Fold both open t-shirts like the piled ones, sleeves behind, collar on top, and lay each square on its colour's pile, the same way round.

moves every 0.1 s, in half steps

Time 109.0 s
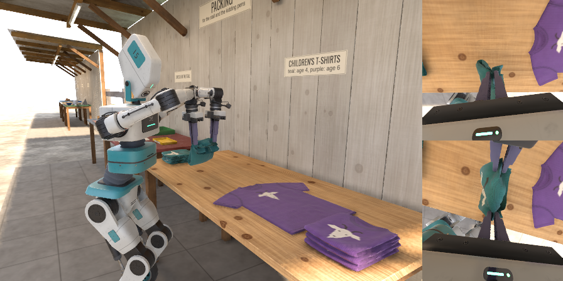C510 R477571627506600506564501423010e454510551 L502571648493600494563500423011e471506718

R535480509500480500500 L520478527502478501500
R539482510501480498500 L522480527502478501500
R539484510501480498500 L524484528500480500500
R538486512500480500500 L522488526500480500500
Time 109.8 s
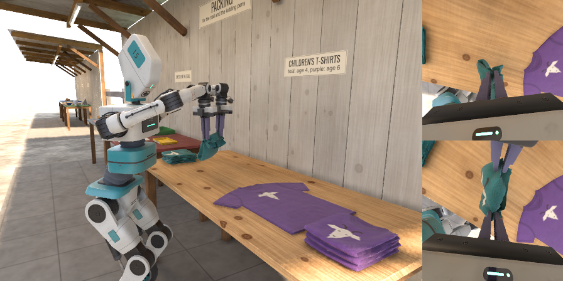C510 R492565632504600508582501443009e456512561 L510565658495600493583500444010e468505722

L506500507
hold
R500500500499500497500
hold
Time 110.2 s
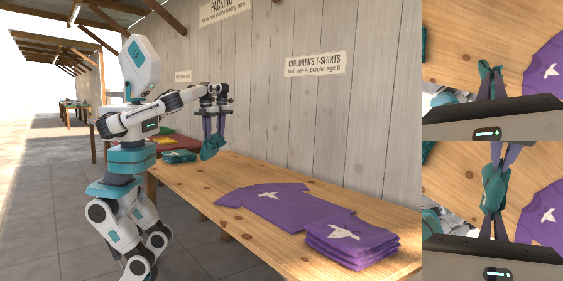C510 R494565632504600507584500445009e456512562 L511565659495600493584500445010e468506722

hold
hold
hold
hold
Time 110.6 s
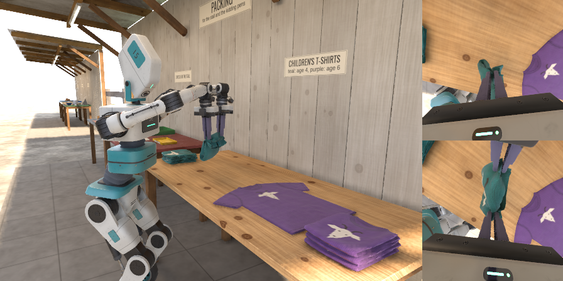C510 R494565632505600507584500445009e456512562 L511565659495600493584500445010e468506722

hold
hold
hold
hold
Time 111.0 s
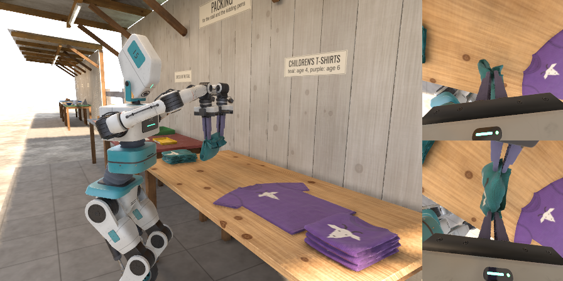C510 R494565632505600507584500445009e456512562 L511565659495600493584500445010e468506722

hold
hold
hold
hold
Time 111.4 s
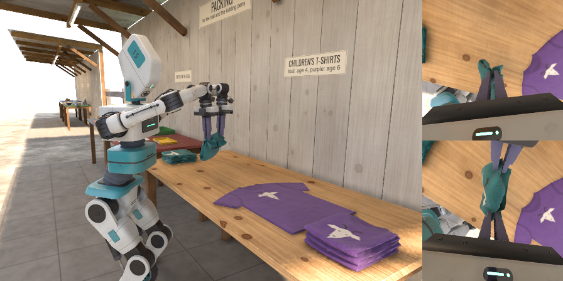C510 R494565632505600507584500445009e456512562 L511565659495600493584500445010e468506722

hold
hold
hold
hold
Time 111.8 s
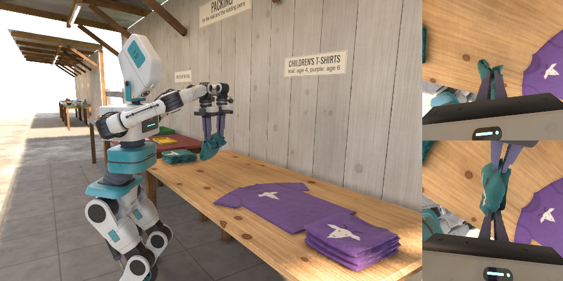C510 R494565632505600507584500445009e456512562 L511565659495600493584500445010e468506722

hold
hold
hold
hold
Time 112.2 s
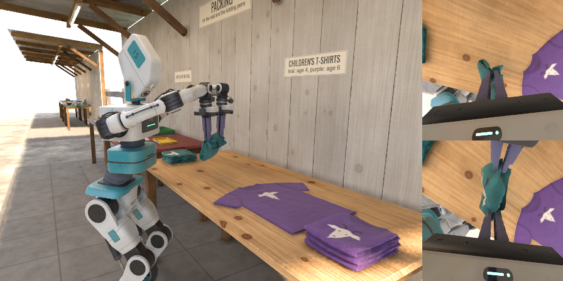C510 R494565632505600507584500445009e456512562 L511565659495600493584500445010e468506722

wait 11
B500500501
B500500507
B500500515
B500500524
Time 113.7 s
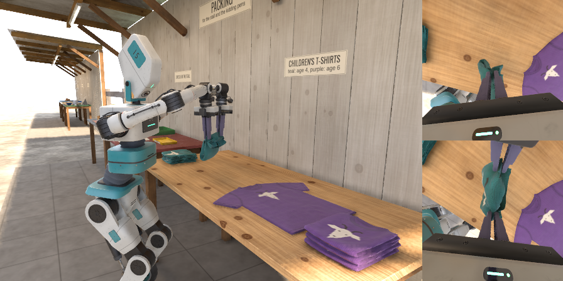C510 R494565635504600507585500447009e457512564 L511565662495600493585500447010e466505724

B500500533
R499500502 L499500502 B500500541
L499500502500498500500 B500500548
B500500555
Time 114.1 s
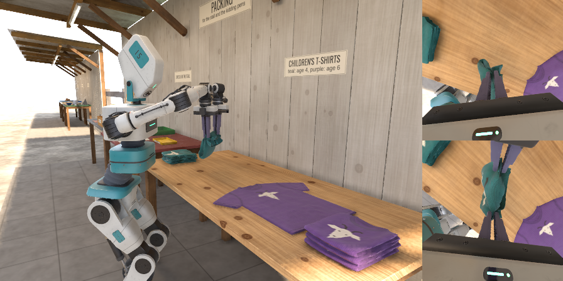C510 R492565648503600508591500458008e465512573 L505565677496600492591500458010e453506734

R499498502500498500500 B500500562
L499500502 B500500567
B500500571
R500500500 B500500574
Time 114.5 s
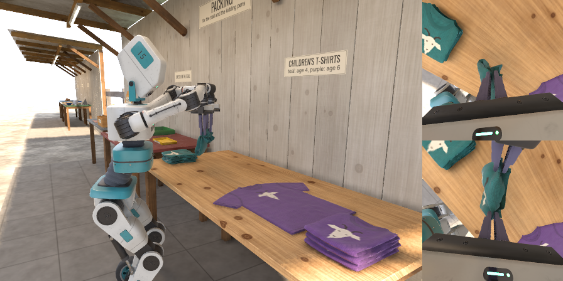C510 R486565670502600508598500478008e475512591 L493565702498600491598500478010e430506746

B500500577
B500500579
B500500580
B500500579
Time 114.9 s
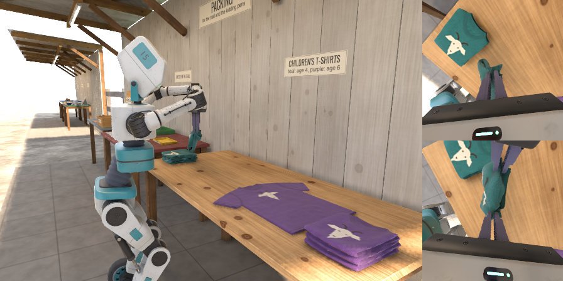C510 R473565694500600508600500502008e481512615 L472565726500600491600500502010e400506753

B500500577
B500500575
B500500572
B500500567
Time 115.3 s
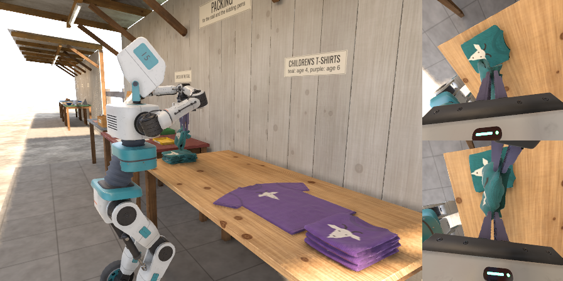C510 R455565713498600508597500526008e482512638 L447565744502600491597500526010e371506754

B500500562
B500500556
B500500549
B500500541
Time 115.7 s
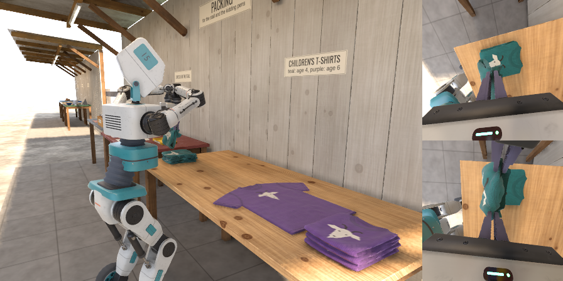C510 R439565724496600507591500542008e478512655 L425565753504600492591500542010e349506749

R503500499 B500500533
B500500525
L503498499 B500500517
R503500499 B500500508
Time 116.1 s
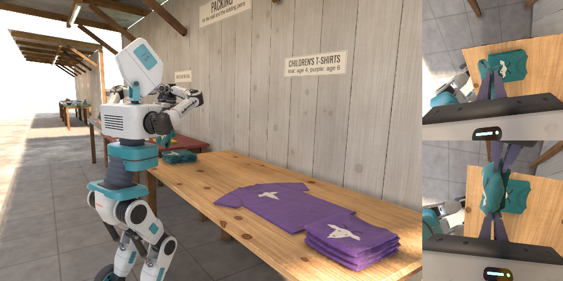C510 R431565728496600507587500550008e476512662 L415565756504600492587500550010e339506746

L503500499
hold
hold
R498500499
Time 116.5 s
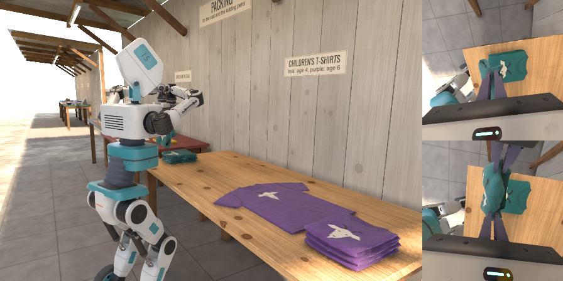C510 R431565728496600507587500550008e477512662 L415565756504600492587500550009e339505746

hold
hold
hold
hold
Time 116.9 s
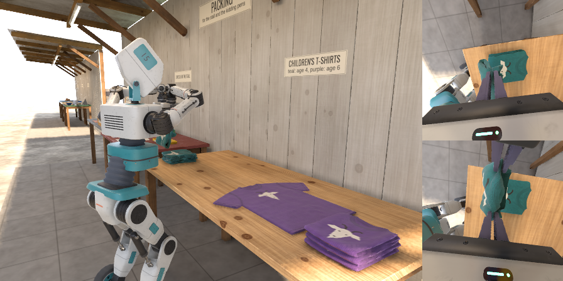C510 R431565728496600507587500550008e477512662 L415565756504600492587500550009e339505746

hold
hold
hold
hold
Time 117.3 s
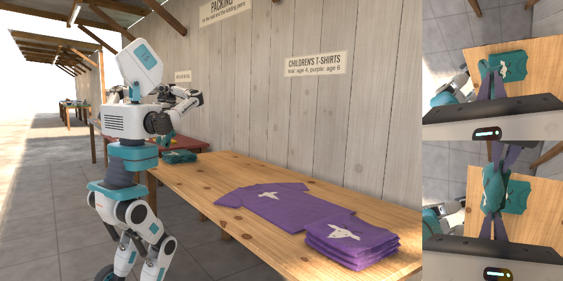C510 R431565728496600507587500550008e476512662 L415565756504600492587500550009e339505746

hold
hold
hold
hold
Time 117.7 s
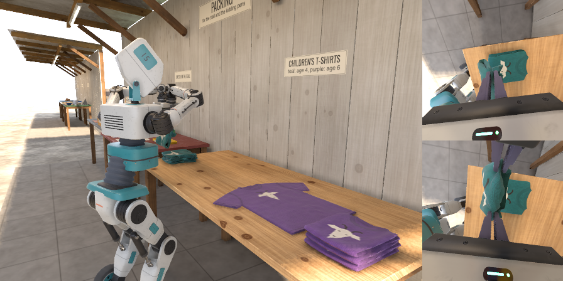C510 R431565728496600507587500550008e476512662 L415565756504600492587500550009e339505746

hold
hold
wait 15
R500506500 L500506500
R501514498 L501514498
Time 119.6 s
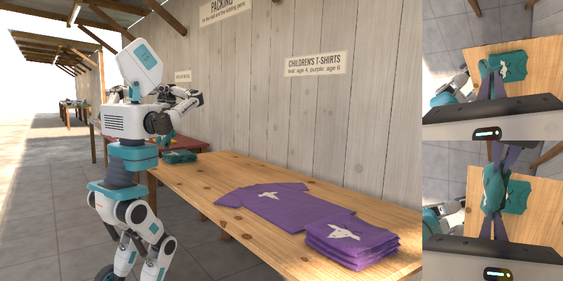C510 R431566728496600507587500550008e477513662 L415566756504600492587500550009e339506746

R503522499 L503522499500500500500
R504526500 L504526500
R508530501 L506530500
R510534502 L508534501
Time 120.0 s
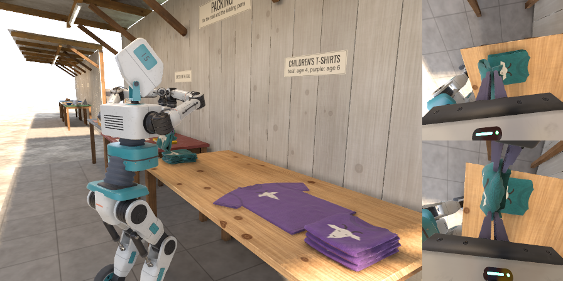C510 R432572728496600507587500550008e479515662 L416572756504600492587500550010e340508747

R512538502 L511538504
R513538505 L513538505
R518536509 L518536509
R521534512 L523534513
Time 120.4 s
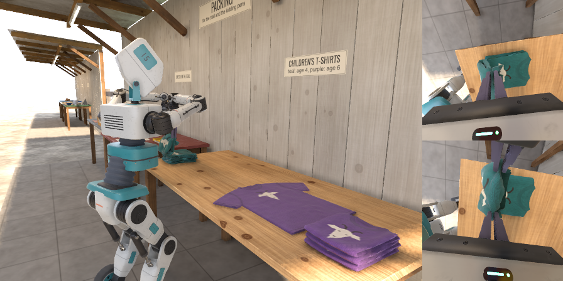C510 R436581729496600507587500550008e481520663 L420581757504600492587500550009e343511748

R528530515 L528530515
R533528519 L532528518
R533530519 L533530519
R532530517 L532530518
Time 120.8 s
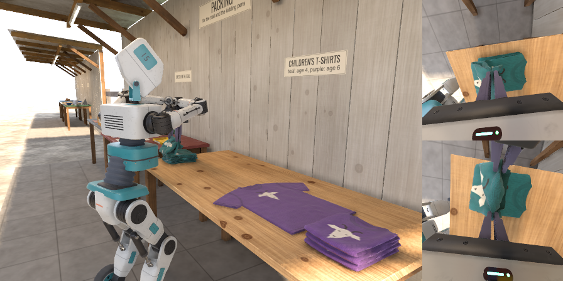C510 R443588733495600507587501550008e482524663 L427588761504600492587501550009e350514750

R528532515 L528530517
R526532516 L527532514
R523534513 L525534514
R523534513 L522534515
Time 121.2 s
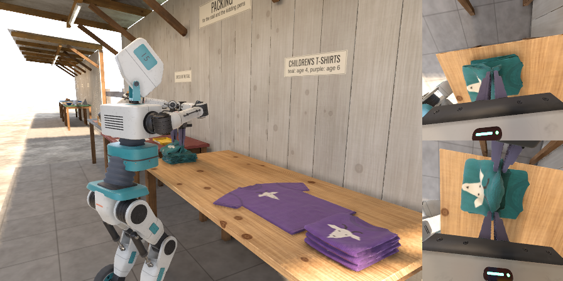C510 R449595736495600507587500550008e483528663 L433595764504600492587501550009e357518750

R521534512 L519534512
R515532510 L518534509
R512530507 L514530508
R511526504 L511526506
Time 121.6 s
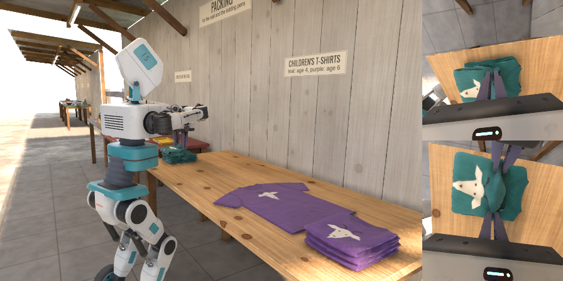C510 R452602738495600507587500550008e483533664 L436602766504600492587500550009e362522750

R509522505 L509522505
R507520505 L505520504
R504516501 L503516503
R504514500 L501512503
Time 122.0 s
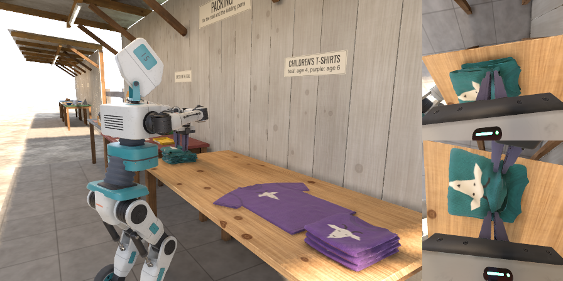C510 R453605739495600508587500550008e483535664 L437605767504600492587500550010e364524750

L501512503
hold
hold
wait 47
R502502501500502494500 L499504502503500497500
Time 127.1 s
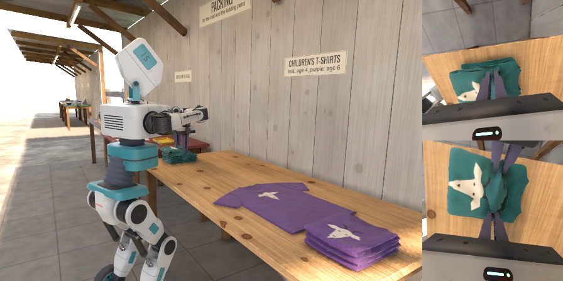C510 R453605739495600508587500550008e483535664 L437605767504600492587500550010e364524750

R500496500504502491500 L499498502507500492500
R501494498505502487500 L499494502509500488500e469482503
R503492499508502484500 L500492500508500484500
R500488500510500480500 L500490500510498480500
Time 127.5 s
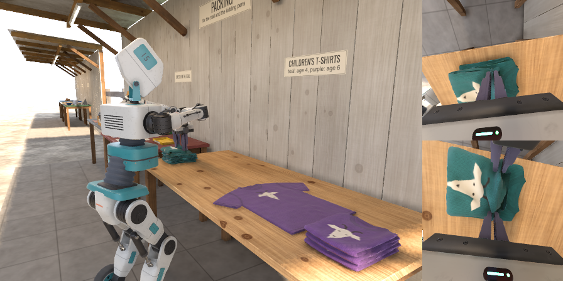C510 R453603739504599513587490548008e483532664 L437603767513599498586490549009e357521751

R500488500510500480500 L497488501512498481500
R498488499512502481500 L497486501512498481500
R501486498512502481500 L500486500510500480500
R498488499510500480500 L500488500510500480500
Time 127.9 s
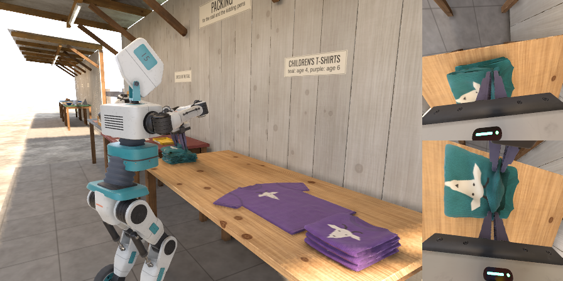C510 R453600739519596521585473546007e482526663 L437601767527596506583473549009e346520752

R498488499510500480500 L500488500512498481500
R500488500510502480500 L501488498512498481500
R500488500509502482500 L501488498509500482500
R500490500508500486500 L498492499508500486500
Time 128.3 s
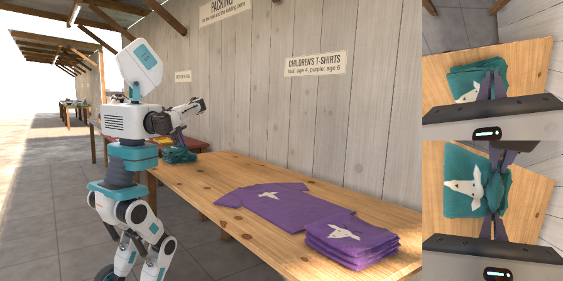C510 R453598739533590528580457543007e479522665 L437598767541590514578457547009e337520751

R500494500505500491500 L500494500505500491500
L500496500502500494500
R500500500501500498500
hold
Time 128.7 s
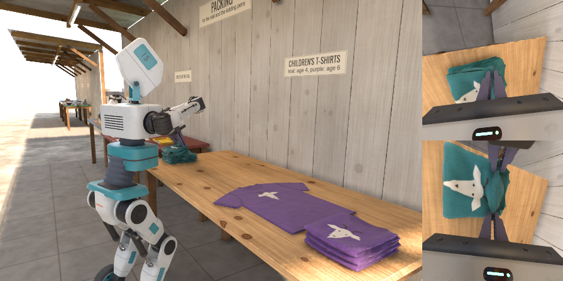C510 R453597739537588530578453542007e478521665 L437597767545588516575453545009e333520751

hold
hold
hold
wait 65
R498498499503498497500 L500498500501500498500
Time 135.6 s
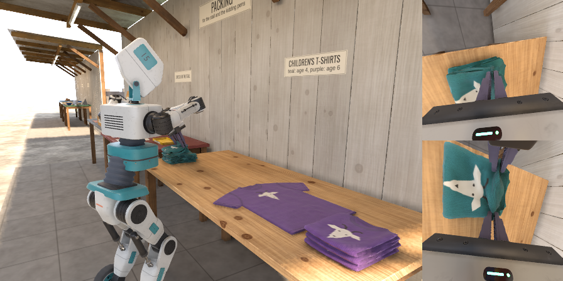C510 R453597739537588530578453542007e478521665 L437597767545588516575453545009e333520751

R498494499504498495500 L500494500504498495500
R499492497505500491500 L498492499506498489500
R497490497507500488500 L496490499507500488500
R496488499508500486500 L496488499508500486500
